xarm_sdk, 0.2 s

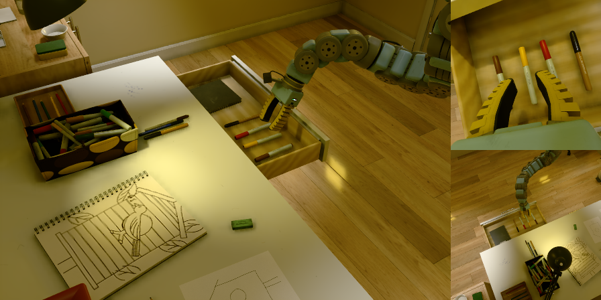R 462 245 70, 3 50 -87, 100 -5 0, 36. Camera -459 907 947, 66 -36 -66, -49 -87 -1
arm.set_servo_cartesian([461.5, 244.8, 69.6, 179.9, -30.0, 87.3])
arm.set_gripper_position(331)

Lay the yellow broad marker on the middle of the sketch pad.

arm.set_servo_cartesian([461.8, 246.3, 65.1, 179.9, -30.1, 87.3])
arm.set_gripper_position(323)
